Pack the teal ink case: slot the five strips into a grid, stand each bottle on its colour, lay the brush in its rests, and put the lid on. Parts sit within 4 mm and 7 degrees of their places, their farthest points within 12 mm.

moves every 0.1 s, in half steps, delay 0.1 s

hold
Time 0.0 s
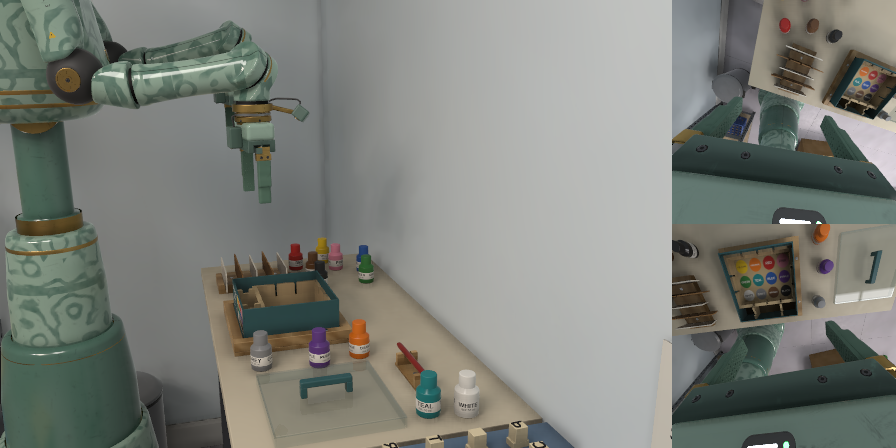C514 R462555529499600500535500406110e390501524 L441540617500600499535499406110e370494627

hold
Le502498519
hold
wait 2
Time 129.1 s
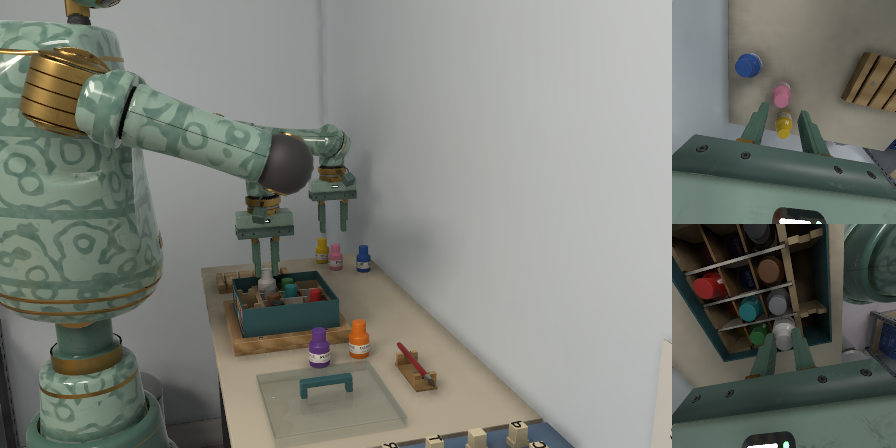C514 R462602557500600500403500474022e478535488 L495599635500600499403500475042e423537643

R497510500
R497510500
R500510500
R500510500
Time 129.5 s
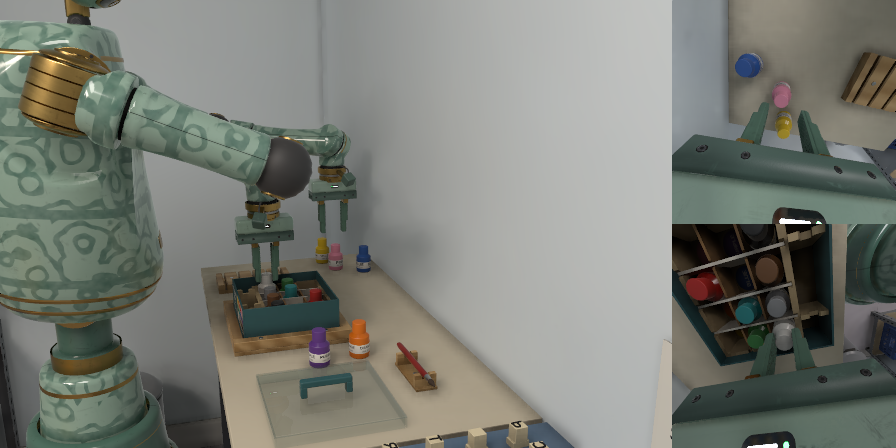C514 R462605558500600500403500474022e478536488 L495599635500600499403500475042e423537643

R500510500
R500510500
R499510498
R499510498
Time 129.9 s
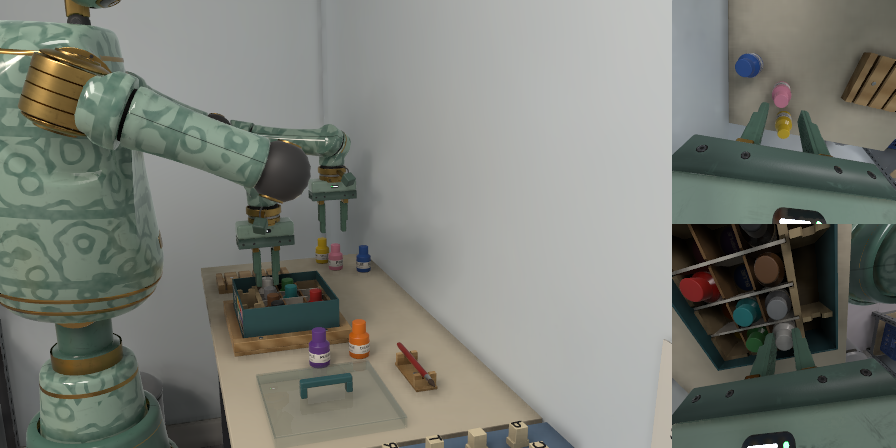C514 R462607558500600500403500474022e477537488 L495599635500600499403500475042e423537643

hold
hold
hold
R500498500500500500510
R500498500500500500504
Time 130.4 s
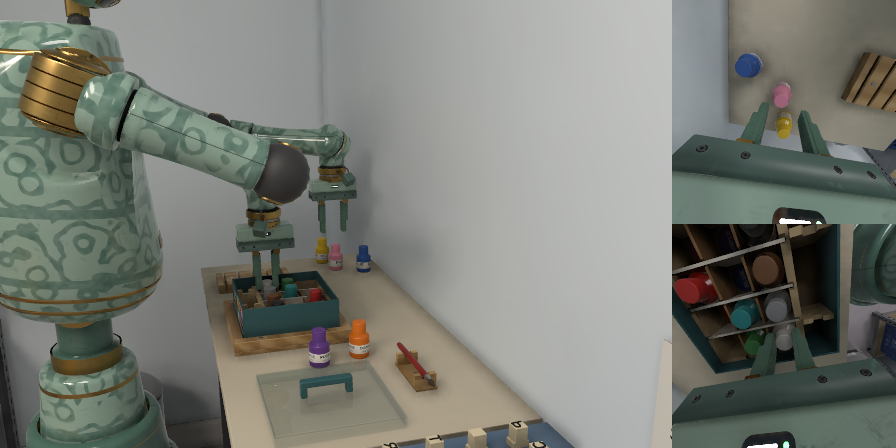C514 R462608558500600500403500474027e477538488 L495599635500600499403500475042e423537643

hold
R499500498
hold
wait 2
L502508499
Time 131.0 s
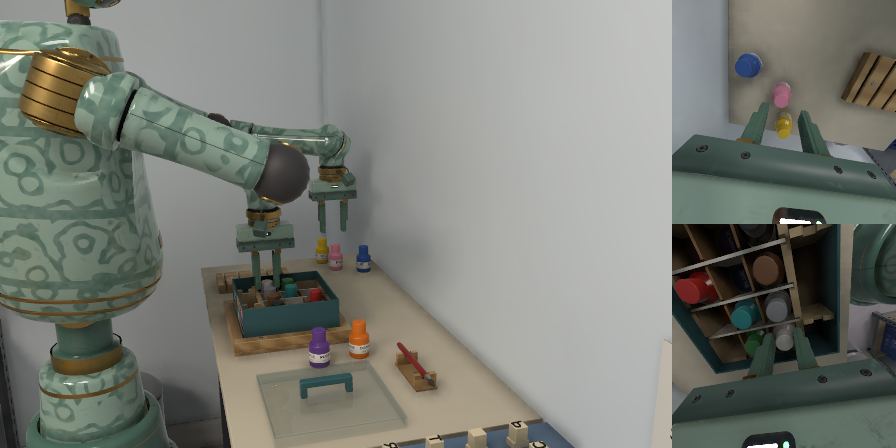C514 R462608557500600500403500474026e477538488 L495599635500600499403500475042e423537643

L504520499
L506538501
L503548500
L500542500
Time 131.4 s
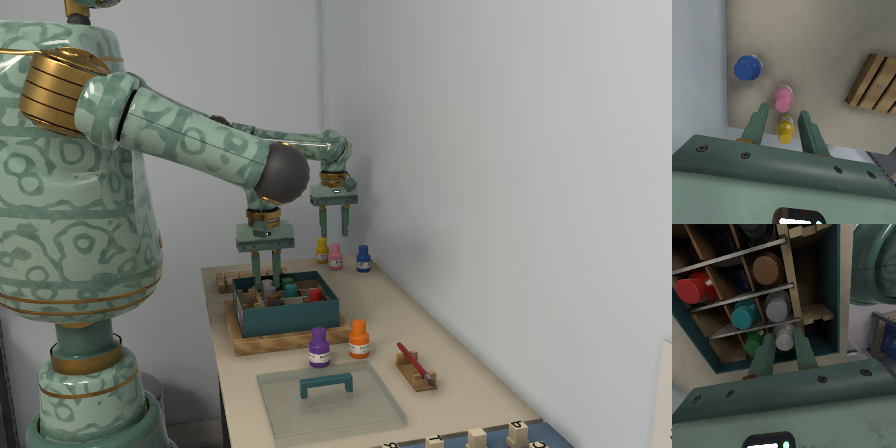C514 R462608557500600500403500474026e477538488 L496605635500600499403500475042e425540639

L500526500500500500500
L499512498
hold
hold
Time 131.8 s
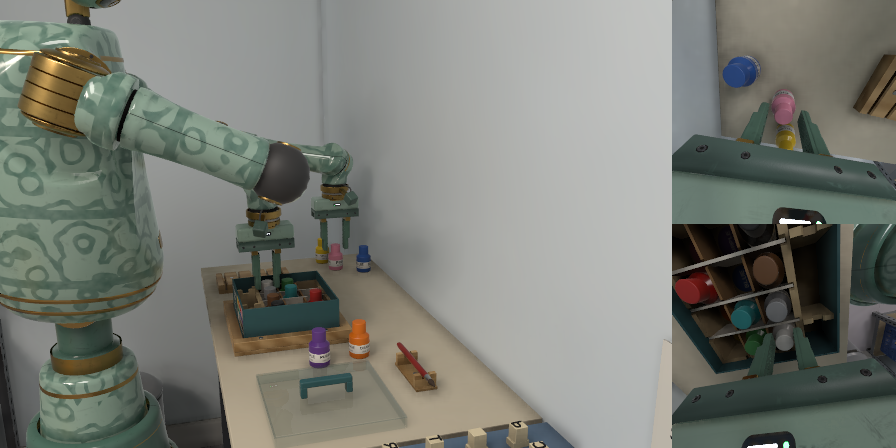C514 R462608557500600500403500474026e477538488 L496610635500600499403499475042e425542638

L500498500500498500477
hold
L500498500500500500500
hold
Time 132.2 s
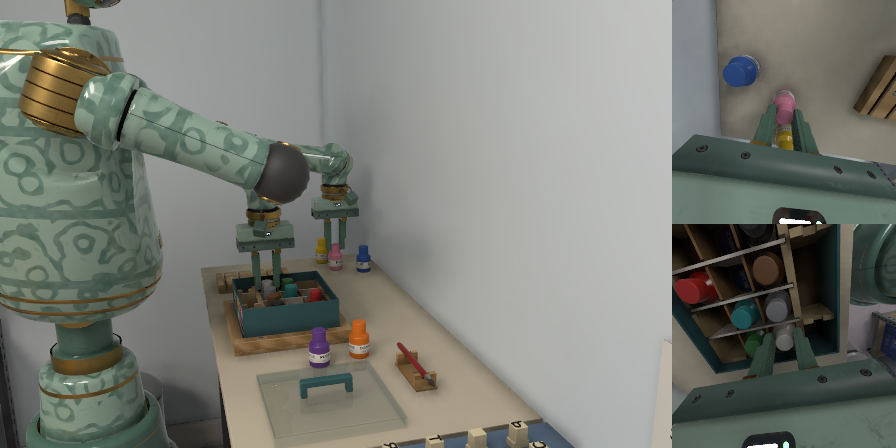C514 R462608557500600500403500474026e477538488 L496610635499600499403499474023e425542638

L498498501500500500495
hold
L499500498
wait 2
R498484501 L500484500
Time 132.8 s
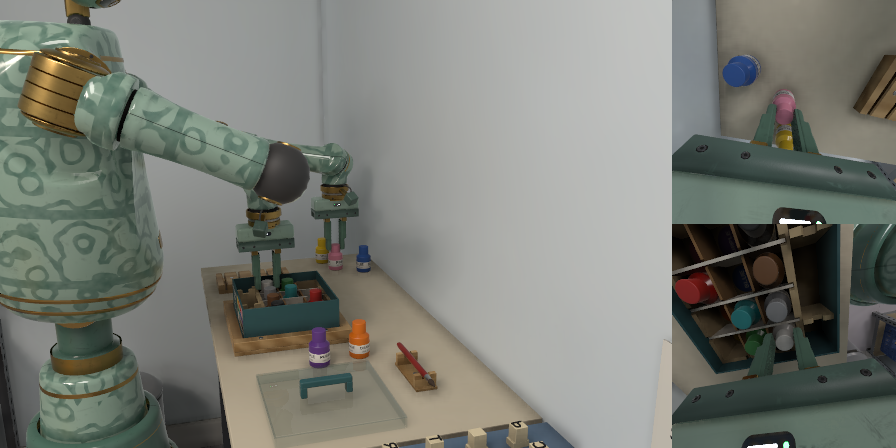C514 R462608557500600500403500474026e477538488 L496610635499600499403499474023e425542638

R500462500 L500464500
R502430493 L500436497
R511412482 L499414486
R534432449e523460445 L497406460
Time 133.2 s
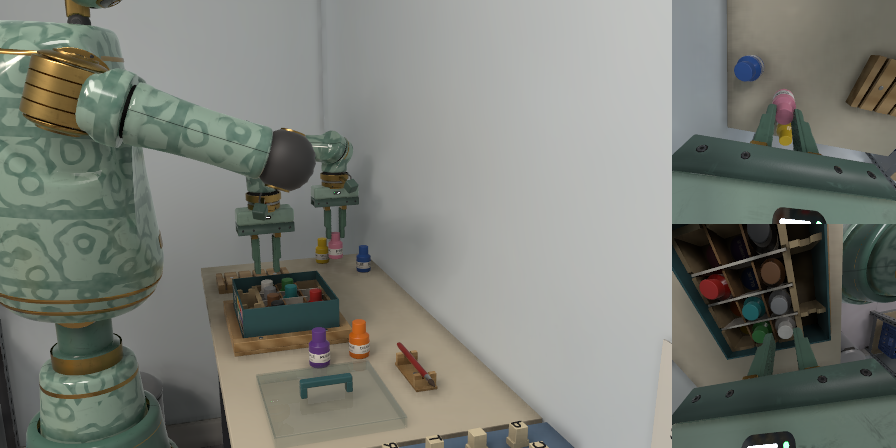C514 R463594556500600500403500474026e480529486 L496598634500600499403500474023e424537642

R557462414498500501516 L496412425
R569484395 L494442396
R572496393 L492474378
R572500393 L492494370
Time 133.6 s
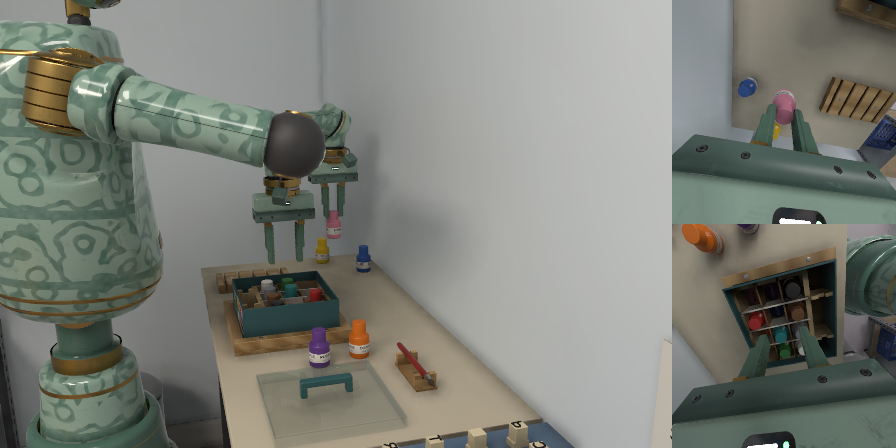C514 R479589532500600500403500474042e483524464 L495585610499600499403499474023e428533641

R572500393 L492498368
R572500393 L491498369
R573500392 L491498369
R570498394 L490498372
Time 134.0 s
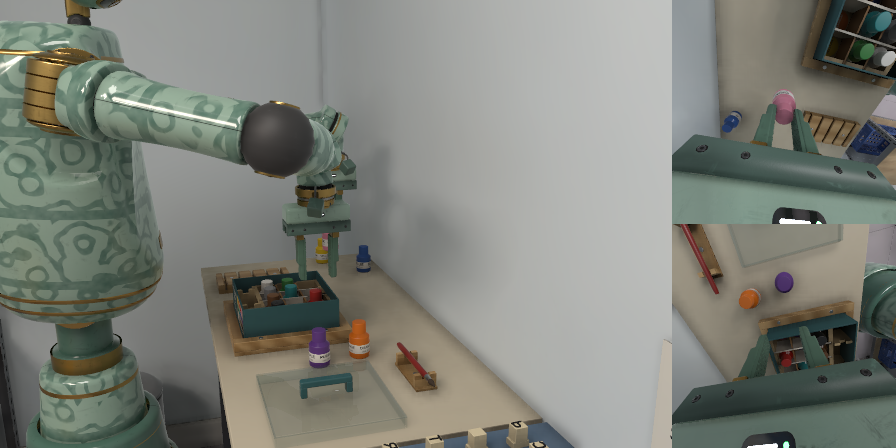C514 R495589509500600500403500474042e479519442 L493585581499600500403499474023e436534630

R571498396 L492498373
R573498394500500500500 L490500372
R570504397 L490500372
R559522412 L490498372
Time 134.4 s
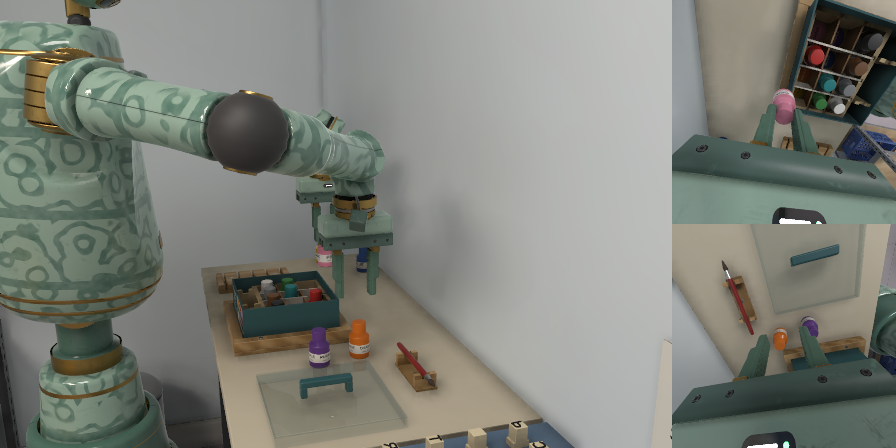C514 R509590488499600500403499474042e472516429 L491585557499600500403498474023e446533613

R545540433 L492500378
R527544462 L493516398
R507538490 L494530426
R498522501 L495536464
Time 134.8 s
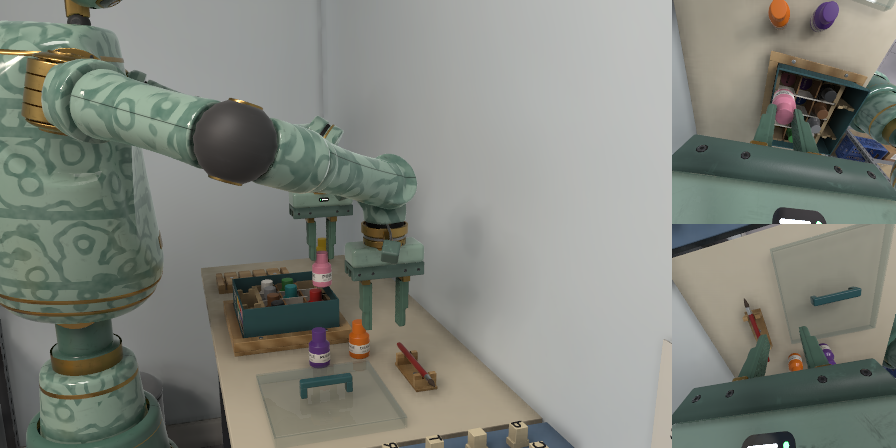C514 R516598479499600500403499474042e471519427 L489589534498600500403498474023e449534594

L497532490
L498520501
hold
L500500500
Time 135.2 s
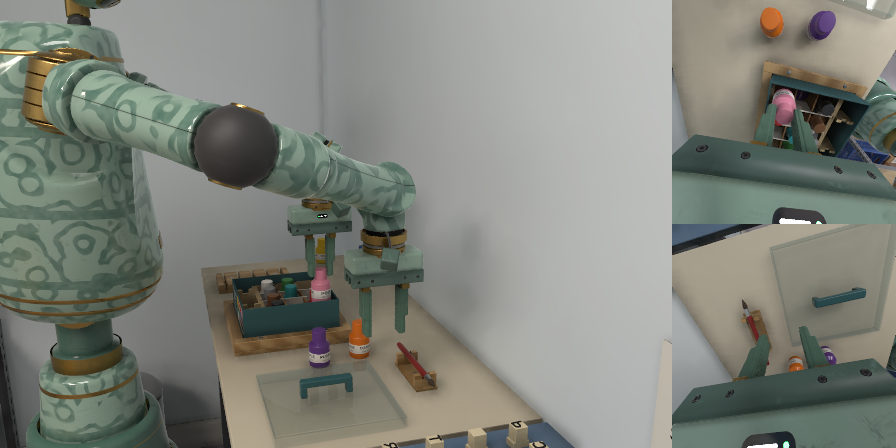C514 R515599479499600500403499474042e471520428 L489593533499600499403499474023e448537593

hold
hold
hold
L498510501e495512496
L498524501
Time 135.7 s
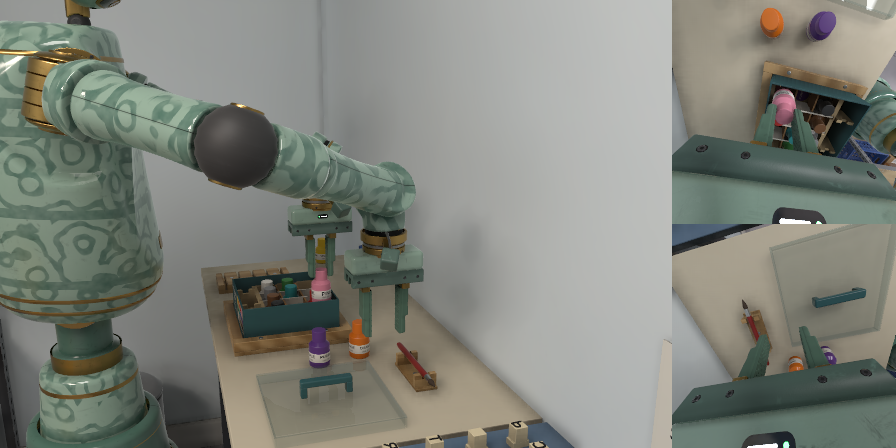C514 R515599479500600500403500474042e471520428 L489594533499600499403498474023e448538592

L498534501502502499500
L498540501
L498542501
L498540501
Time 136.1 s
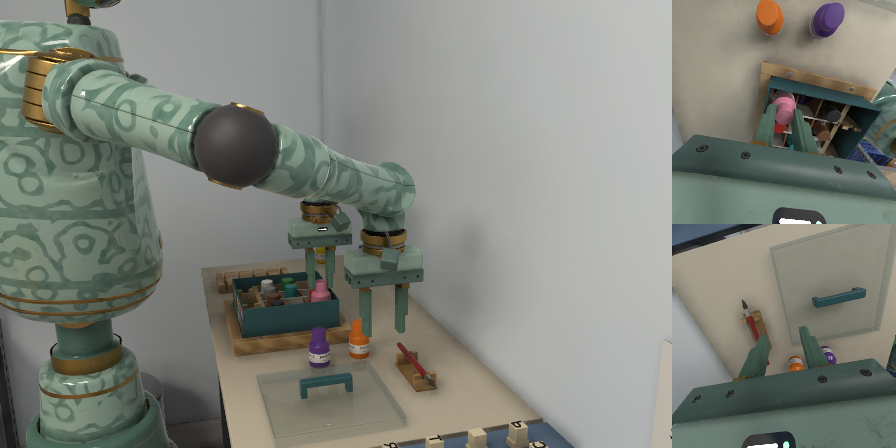C514 R515599479499600500403499474042e471520428 L489602533499600500403499475023e446542590

L500528500
L500518500
L497508500
hold
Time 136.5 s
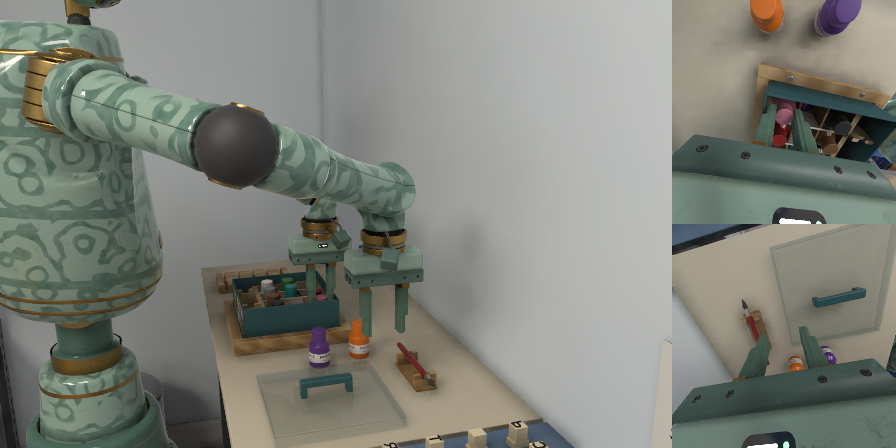C514 R515599479499600500403499474042e471520428 L489607533499600500403499475023e445544589

hold
hold
L500502500500500500510
L500502500500500500504
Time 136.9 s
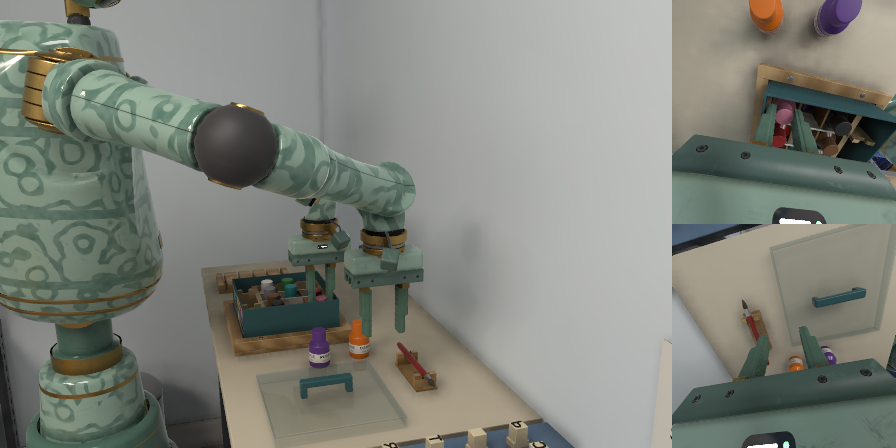C514 R515599479499600500403500474042e471520428 L489607533499600500403499475032e445544589

hold
hold
L498498501
hold
hold
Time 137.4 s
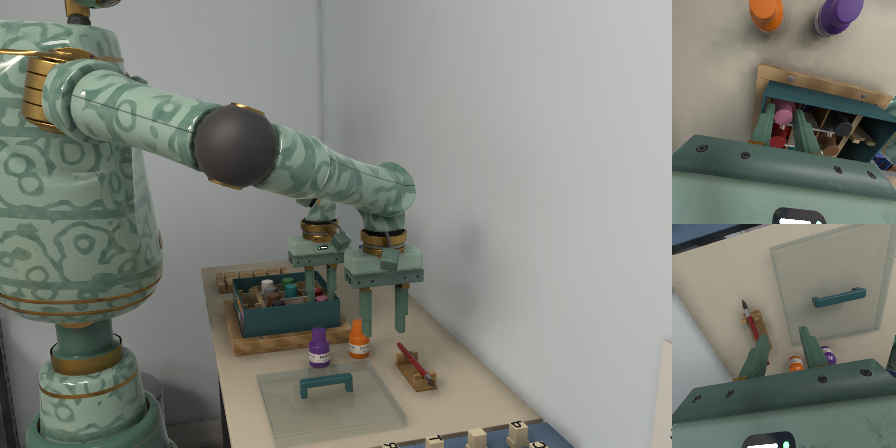C514 R515599479499600500403499474042e471520428 L489608533499600500403499475027e445544589

hold
hold
L500484500
L500464500
L500436503
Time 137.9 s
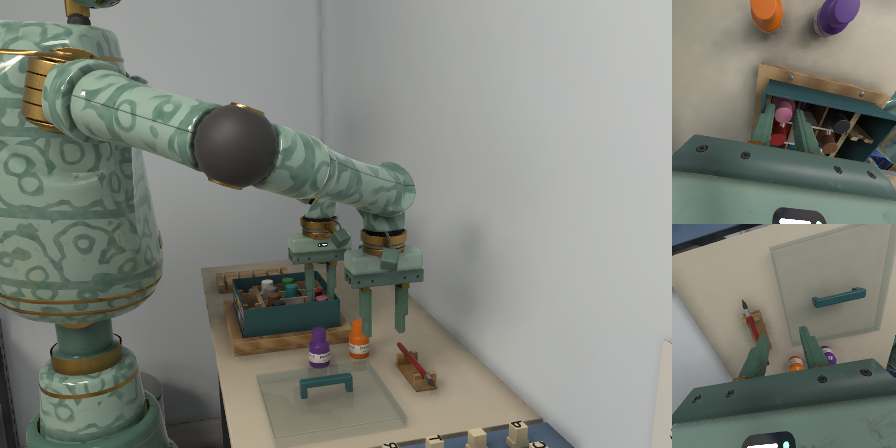C514 R515599479499600500403499474042e471520428 L489604533499600500403499475027e445543590

R500498503 L501418514500496500500
R495498516 L512428552500482500500
R489498536 L521456590498468501515
R481500567 L528478612498454501500
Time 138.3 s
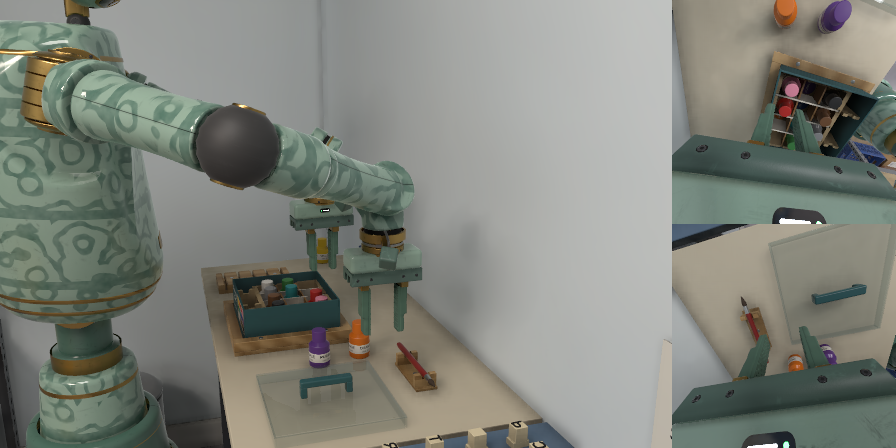C514 R514599483499600500403499474042e472520429 L492590543500600499407500463035e447536601

R474500595 L528492619499444498500
R471498605 L528500619499440498500
R470498603 L526500621499440498500
R478498577 L527498618499440498500
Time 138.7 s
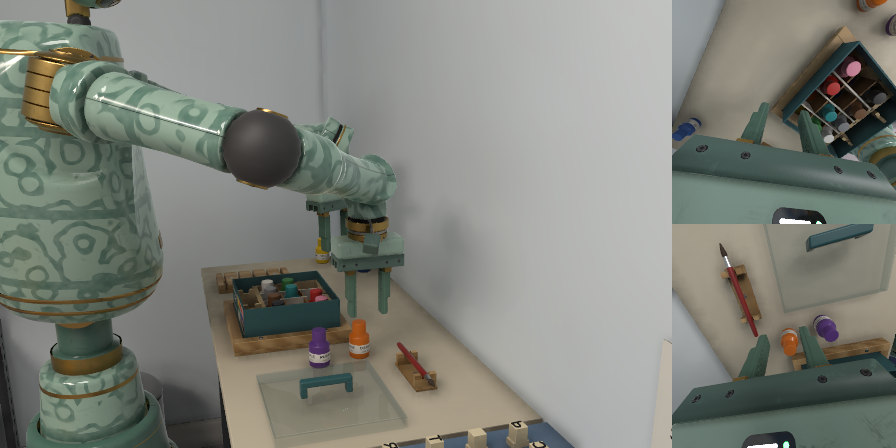C514 R509599504500600500403499474042e478523442 L498589570501600498432499427042e443534618

R485500546 L527500618502442499500
R494500522 L527500618502440499500
L527498618500440497500
L528498619499440498500
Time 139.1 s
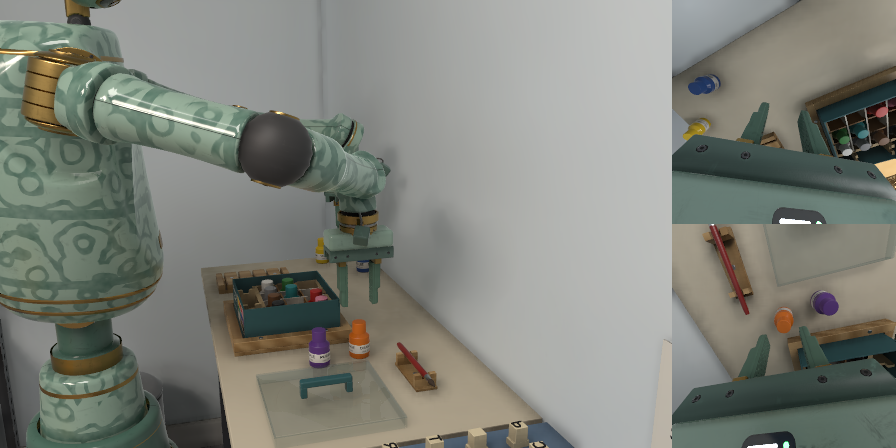C514 R507599511499600500403499474042e480523447 L505589599503600499477500403042e438531629

L527498618499442498500
L527498618500440497500
L526504616500444497500
L521524594500460497500
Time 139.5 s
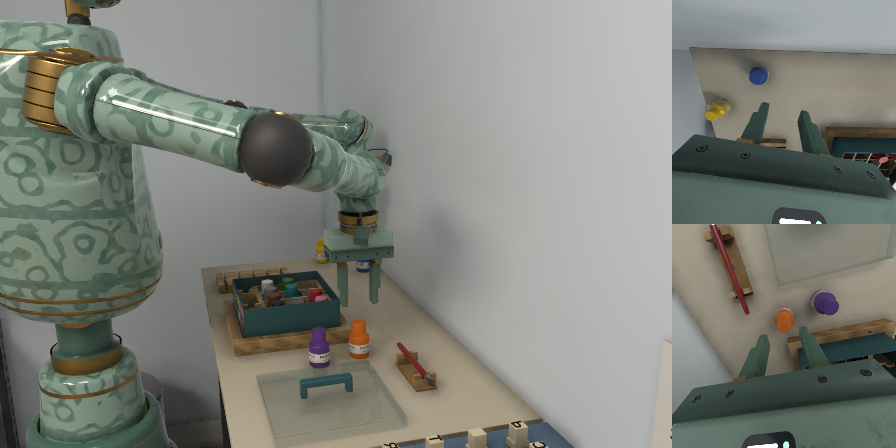C514 R507599511499600500403500474042e480523447 L511590622504600499516499401042e437529632

L515542569502480499500
L508546537502492499500
L503536510
L500520500
